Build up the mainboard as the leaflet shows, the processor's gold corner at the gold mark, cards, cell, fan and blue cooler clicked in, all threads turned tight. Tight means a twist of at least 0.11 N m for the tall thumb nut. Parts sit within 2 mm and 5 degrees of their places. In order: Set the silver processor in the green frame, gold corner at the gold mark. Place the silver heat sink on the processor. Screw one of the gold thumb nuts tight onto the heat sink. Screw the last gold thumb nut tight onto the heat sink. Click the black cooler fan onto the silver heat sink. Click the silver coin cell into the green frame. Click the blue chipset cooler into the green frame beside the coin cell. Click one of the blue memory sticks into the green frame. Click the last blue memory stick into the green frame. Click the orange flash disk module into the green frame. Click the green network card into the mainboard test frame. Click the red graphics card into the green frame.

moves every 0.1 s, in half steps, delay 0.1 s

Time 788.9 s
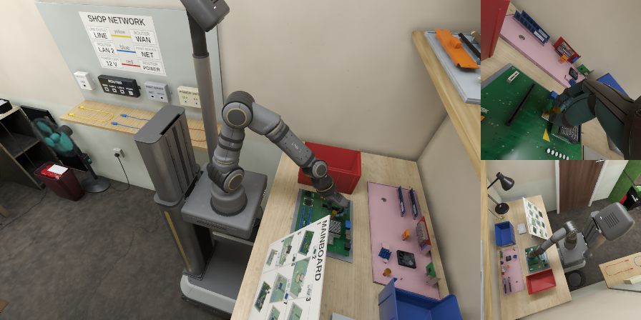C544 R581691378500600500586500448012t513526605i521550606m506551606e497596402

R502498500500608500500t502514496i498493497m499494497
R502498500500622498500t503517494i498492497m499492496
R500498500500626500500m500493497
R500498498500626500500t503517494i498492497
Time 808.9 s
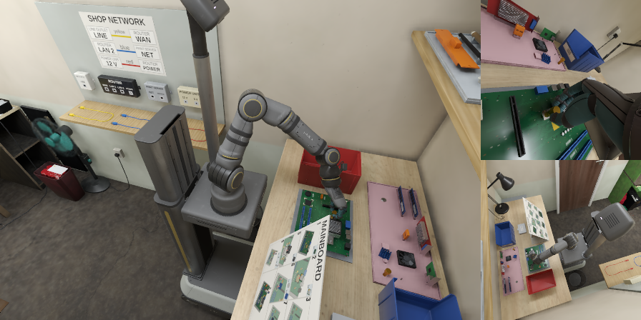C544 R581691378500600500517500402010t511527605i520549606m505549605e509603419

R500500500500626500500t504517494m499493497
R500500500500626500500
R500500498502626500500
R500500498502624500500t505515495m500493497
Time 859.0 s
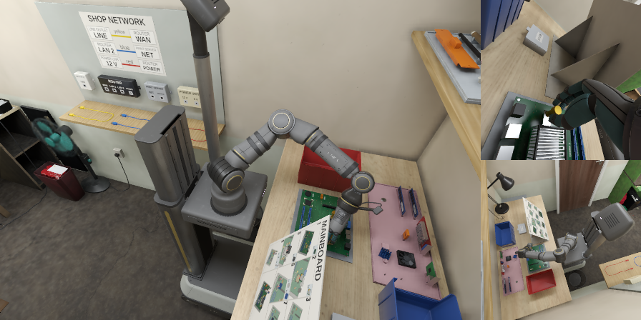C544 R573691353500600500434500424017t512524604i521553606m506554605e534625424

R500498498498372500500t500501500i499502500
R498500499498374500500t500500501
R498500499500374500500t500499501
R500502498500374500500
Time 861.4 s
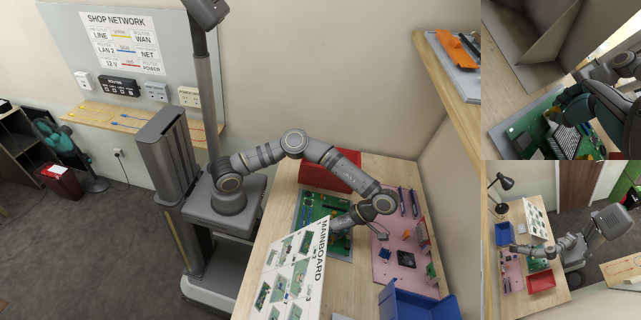C544 R573691353500600500400500506010t512528605i520550605m505550605e544634408

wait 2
R500500498500468500500t501506498i499497499m500497499
R500500498500434500500t500500501i500499500m500499500
R500498500500402500500t500499500i500501500m500501500
R500498500500388500500t500499500i500502500m500502500
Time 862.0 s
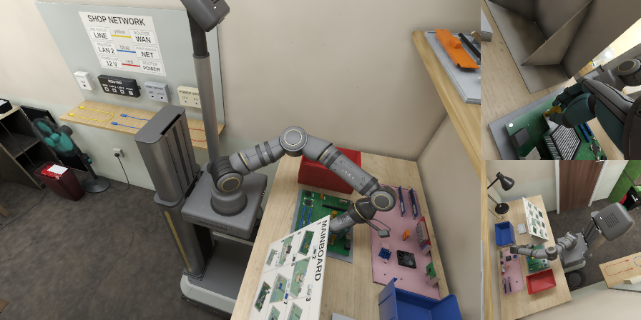C544 R573691353500600500401500488011t512527605i520550606m505550605e542633412

R500500498500378500500t500498500i500502500m500503500e437450581
R500500498500376500500t500497500i500503500m500503500
R500498498498374500500t500496500i500503500m500504500
R500498500498376500500t500498500m500502500
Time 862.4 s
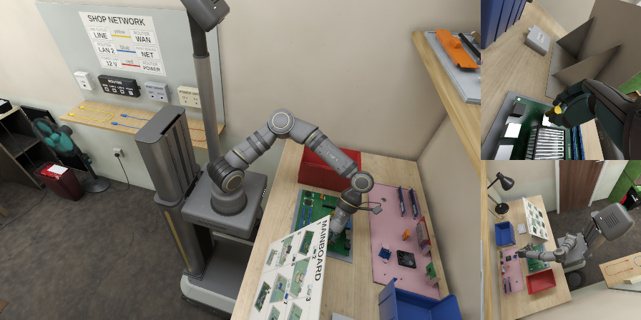C544 R573691353500600500436501423016t512524605i521553606m505553605e532624425

R500498500500376500500
R500500498500376500500
R501500498500374500500t501501500
R501502498500382498500t501506500i499496500m501497500
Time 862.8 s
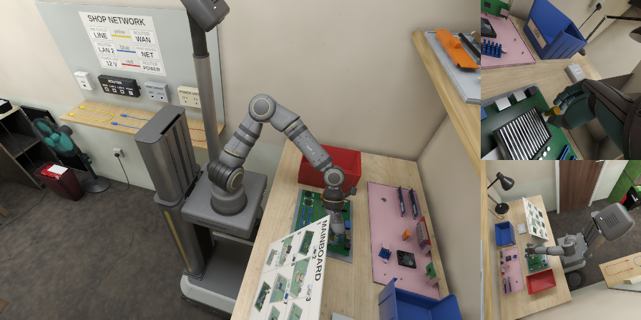C544 R573691353500600500511500401020t512522605i521555606m505555605e515609425

R501500498500414498500t500508500i499493500m501495500
Rt500507500m500494500
R502498500500514500500t500502499i500495500m500494500
R502500500500560500500i500499499
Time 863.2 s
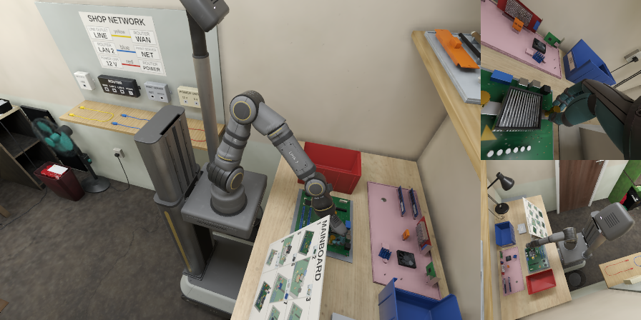C544 R573691353500600500564500423012t513526606i520551606m506551606e503598409

R502498500500594500500t500512497i499494498m500498498
R502498500500614500500t502518495i499492497m499495497
R502498500500622500500t503522493i498490497m499493496
R501500498500624500500m499492496
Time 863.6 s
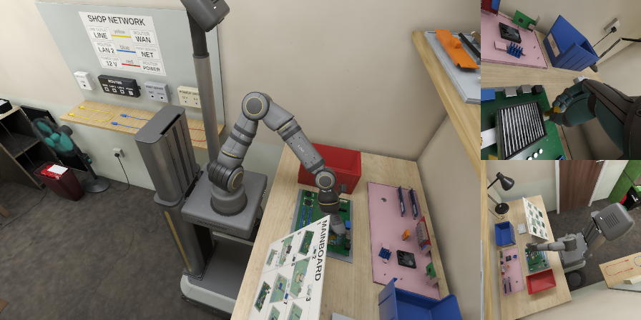C544 R573691353500600500518500402010t512527605i520549606m506550606e514608424

R500500498500624500500
R500500498500626500500
R500500498500626500500t505519493
R500500498500626500500
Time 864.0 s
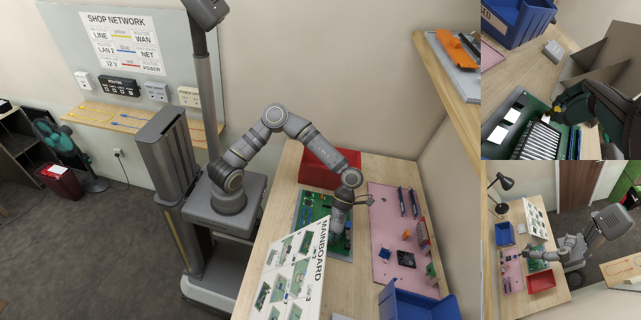C544 R573691353500600500450500413009t511528605i520549606m505550605e530624427

R500500498500624500500
R500500498502618500500
R498500499502586500500
R498498499502548500500i498489495
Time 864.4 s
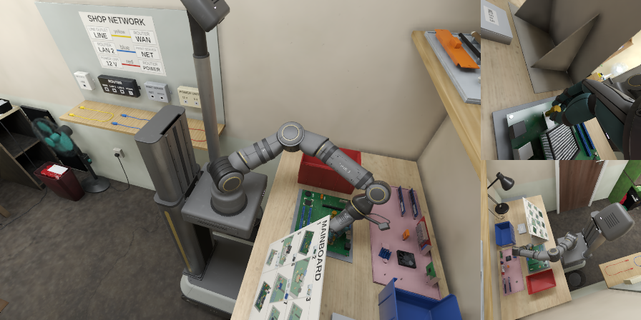C544 R574691353500600499401500485009t512529605i520550606m505550605e542634413

R498498499502518500500
hold
hold
R500498498500468500500t503515496i498493498m500495498
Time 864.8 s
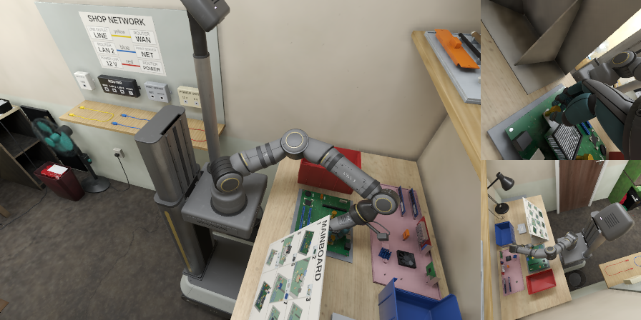C544 R573691353500600500400500507008t512528605i521549605m505549605e544635408

R500498498500434500500t501505499i499497499m500498499
R500498498500402500500t500499500i500501500m500501500
R500500498500386500500t500499500i500501500m500501500
R500500498498378500500t500498500i500502500m500502500
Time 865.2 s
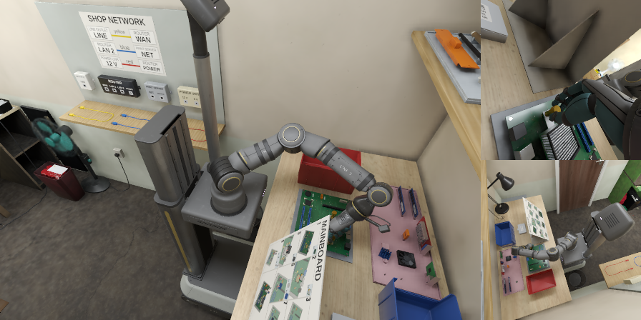C544 R573691353500600500404500473011t512527605i521550606m505550605e541632415

R500498498498376500500i500502500m500502500
R500498498500374500500t500495499i500505499m500505499e418434551
R500498498500374500500t500496499i499504500m500504500
R500498498500376500500t500498499m501502500
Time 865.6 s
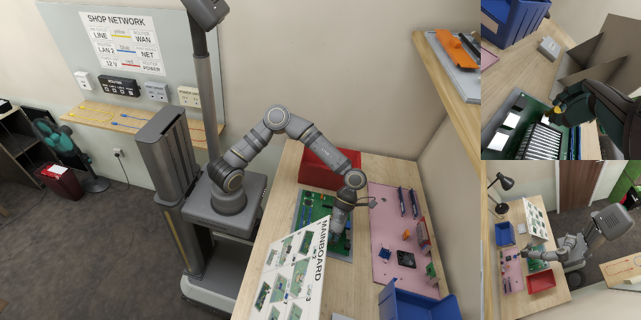C544 R573691353500600500452500412016t512524605i521553605m505553605e528621427

R500500498500376500500t500500499
R501500498500376498500t501501500
R501500498500382498500t501503500i499496499m500498500
R502500500500414498500t500505500i500493499m500495500
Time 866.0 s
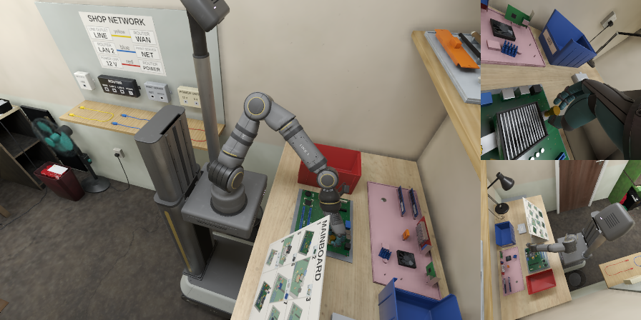C544 R573691353499600501521501402021t512522604i520556606m505555605e511605421

Ri500494500
R502498500500514500500t500504500i500496500m500495500
R502500500500558500500t500499500i500501500m500495500
R502500500500594500500t500501500i499498500m500499500
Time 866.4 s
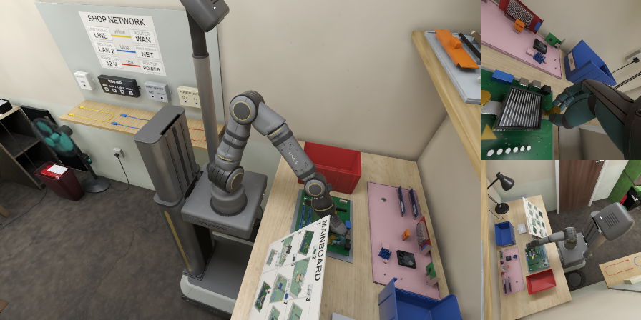C544 R573691353500600500561500420013t513526605i521550606m505551605e504599410

R502500500500614500500t501507498i499495499m500498498e581580596
R502500500500624500500t502513496i499493498m500496497
R500500500498624500500t502517494i499492497m499493496
R500500498498624500500t503515495
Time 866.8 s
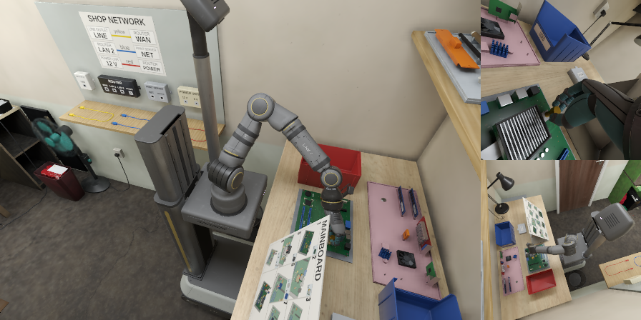C544 R573691353500600501498501400011t512527604i520549606m506551605e518612427

R500500498500624500500t503515495m499492497
R500500498500626500500i498492497
R500500498502626500500
R500500498502626500500
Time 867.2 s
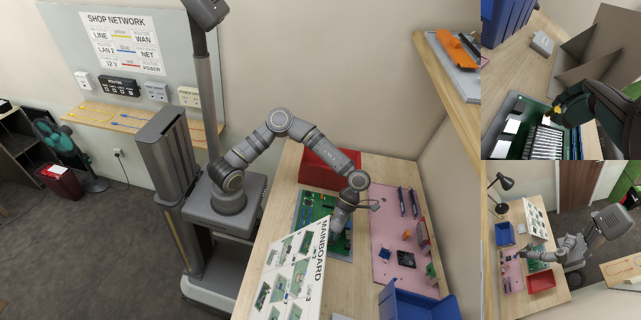C544 R573691353500600499427500432009t512528604i521549605m505550605e534627425

R500500498502618500500
R500498498502586500500
R500498498502548500500
R500498500500518500500
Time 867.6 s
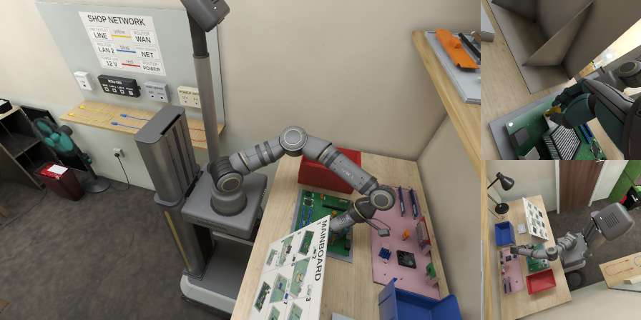C544 R573691353500600500400500499009t512528604i521549605m505550605e543635410

Rt503512496i498493497m500494497
Rt503510497i498494498m500495498
Rt503512497i498493498
R500500498
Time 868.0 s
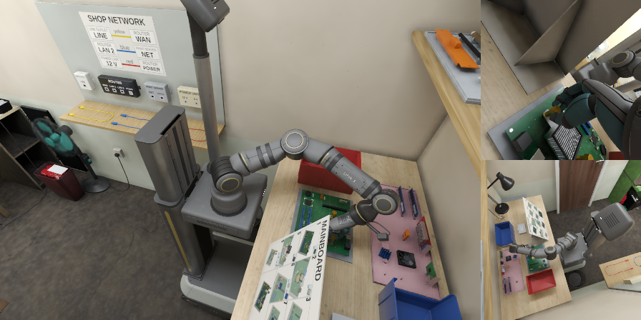C544 R573691353500600500400500507009t512528604i521549605m505550605e544635408

R500500498500494500500t502509497i498494498m500496498
R500500498500468500500t501503499i499498499m500498499
R500500498500436500500t500499500i500501500m500501500
R500500500500404500500t500499500i500501500
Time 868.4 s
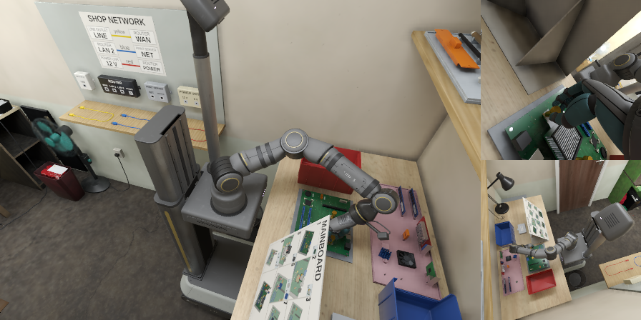C544 R573691353500600500400500500010t513527604i520550606m505550605e543635409

R500500500500386500500t500498500i500502500m500502500e453460586
R500498500500376500500t499498500i500502500m500503500
R500498498500372500500t500498500i500502500m500503500
R500498498500370500500t500499500
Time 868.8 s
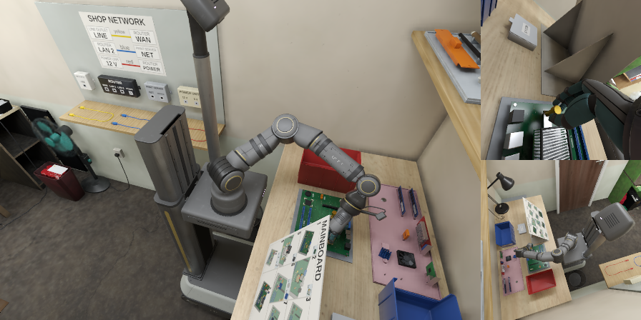C544 R573691353500600500422500438015t513525604i520552606m505552605e535627423

R500498498498372500500i500503500
R500498498498372500500m500501500
R500500498500380500500t500503500i500495499m501497500
R500502498500412500500t500505500i500493499m501495500
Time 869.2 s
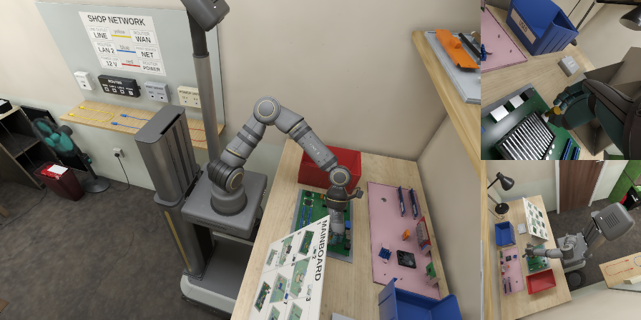C544 R573691353500600500493500400018t513524604i520555606m505554605e519613428

R501500498500456498500
R501500498500514498500t500499500i499500500m500495500
R502500500500558500500t500503499i499499500m500499499
R502500500500596500500t501510497i499496499m499497498
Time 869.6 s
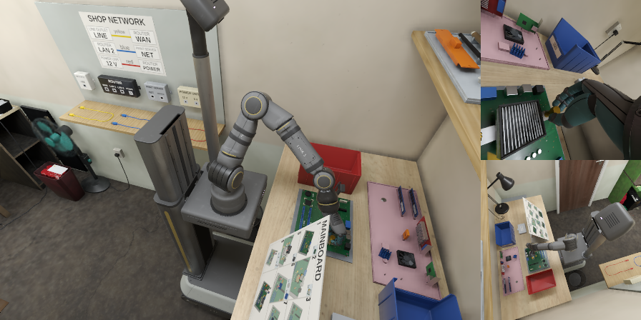C544 R573691353500600500528500404013t513525605i520550605m506550606e512605422

R502500500500616500500t501514496i499494498m499496497
R500500500500626500500t502513496m499494497
R500500498500628500500t503513496i499494498
R500500498500628500500t503514495m500493497
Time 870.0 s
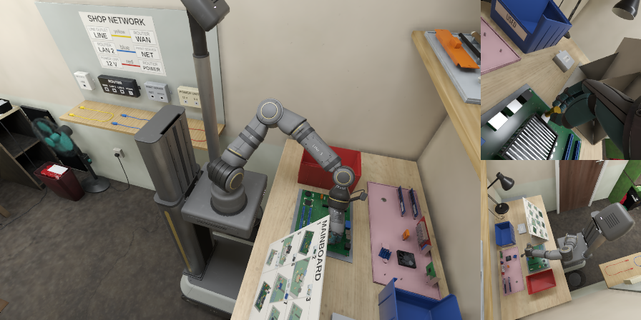C544 R573691353500600500461500408010t511528604i520549605m505550605e526620429

R500500498500628500500t504515495i498493497
R500500498502628500500
R500500498502620500500m500492497
R498500499502588501500
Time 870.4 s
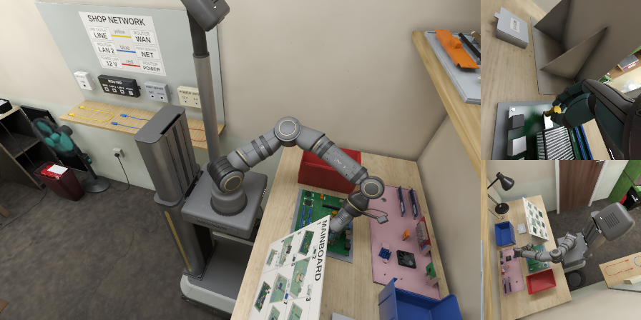C544 R573691353500600499406500466009t511528604i520550605m505550605e540632417

R498500500502548501500
R498498500500520500500
Rt508514495
hold
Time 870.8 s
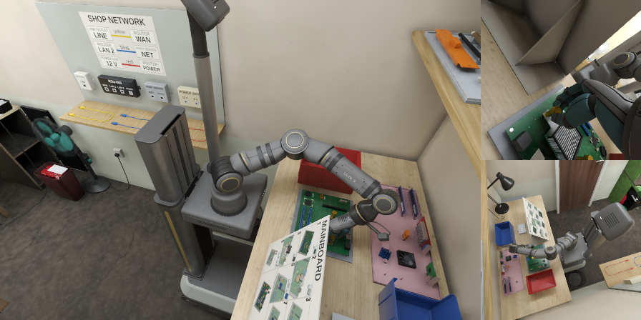C544 R573691353499600500400499506009t509528604i520549605m506551605e544635408

hold
R500500500502466500500t504508498i499497499m500496498
R500500500502432500500t499500500i500499500m500500501e482486554
R500498500500400500500t500499500i500501500m500501500
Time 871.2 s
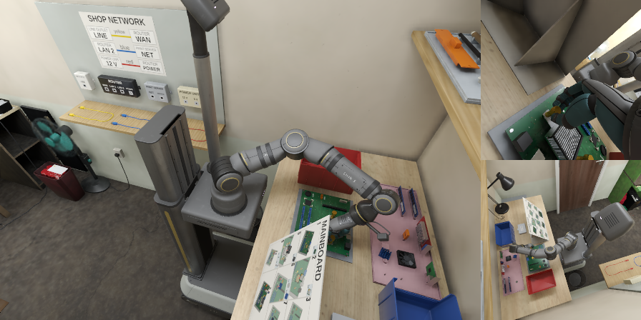C544 R573691353500600500400500502010t510528604i520549605m506550605e544635409

R500498500500386500500t499499500i500501500m500502500
R500498500500376500500t499498500i500502500m500503500
R500498498500374500500t499498500i500502500m500503500
R500498498498372500500t500498500
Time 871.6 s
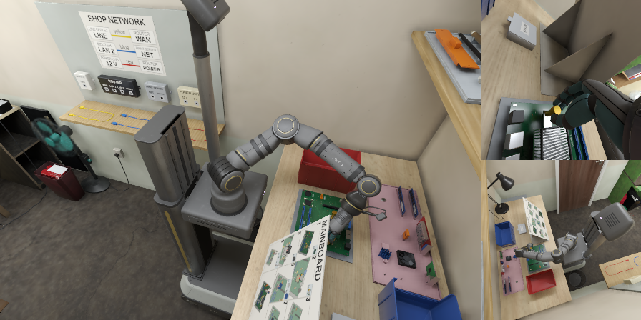C544 R573691353500600501421500439014t510526604i520552605m506553605e536628423

R500500498498372500500m500502500
R500500498500372500500t502499500i500502500
R500500498500374500500t503499500
R500500498500374500500
